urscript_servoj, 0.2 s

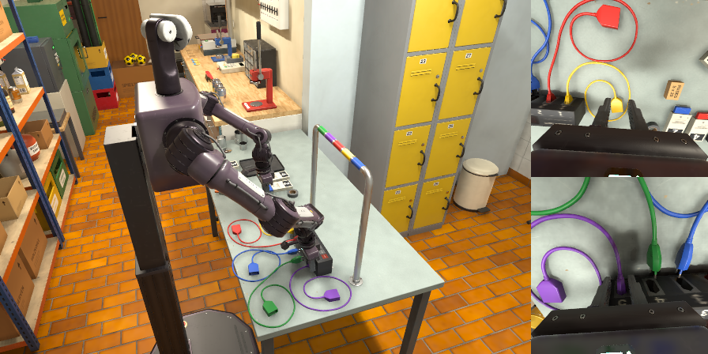R joints 46 21 -90 59 -45 -29 115, 473 -119 794, 14 0 -99, -1 100 0, 30. L joints 46 55 -79 96 -61 -28 121, 411 261 909, 7 0 -100, -1 100 0, 30. Torso joints 930. Base. Camera 26 -1089 1873, 23 82 -53, 96 -29 -3
servoj([0.8069, 0.3637, -1.5702, 1.0313, -0.7820, -0.5090, 2.0144]) # right
rq_move(185) # right
servoj([0.7964, 0.9568, -1.3717, 1.6706, -1.0690, -0.4967, 2.1113]) # left
rq_move(185) # left
set_torso([0.930])
set_base([0.000, 0.000, 0.0000])

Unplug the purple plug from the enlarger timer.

servoj([0.8068, 0.3625, -1.5700, 1.0282, -0.7807, -0.5074, 2.0120]) # right
rq_move(254) # right
